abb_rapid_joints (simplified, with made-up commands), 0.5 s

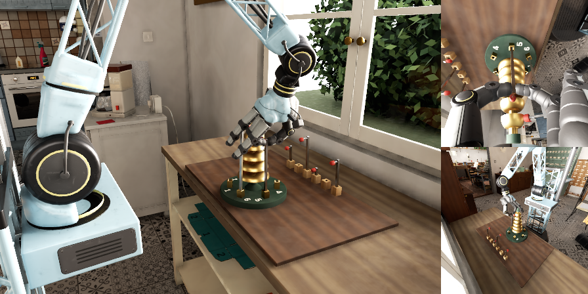R joints 1 17 -5 117 29 54 161, 599 59 203, -3 38 -93, -99 8 7, 2, tips 0 -15 157, 30 105 172, 0 10 159, -30 99 175. Torso joints 421. Base. Camera 41 -703 529, 45 83 -33, 88 -48 -2
MoveAbsJ [0.7,17.0,-4.7,116.6,29.0,54.4,161.2], v10, fine, tool0;
g_MoveTo 1.7;
Set_thumb [0.0,-15.3,157.0];
Set_index [30.3,105.4,172.0];
Set_middle [0.0,9.7,159.3];
Set_ring [-30.3,98.6,175.1];
Set_torso [420.7];
Set_base [0.0,0.0,0.0];

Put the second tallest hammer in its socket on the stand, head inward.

MoveAbsJ [0.7,17.0,-4.7,116.6,29.0,54.5,161.2], v10, fine, tool0;
g_MoveTo 26.4;
Set_thumb [0.0,-27.3,157.7];
Set_index [30.3,116.2,164.6];
Set_middle [0.0,23.4,159.6];
Set_ring [-30.3,114.3,165.2];
Set_base [-0.1,0.0,0.0];
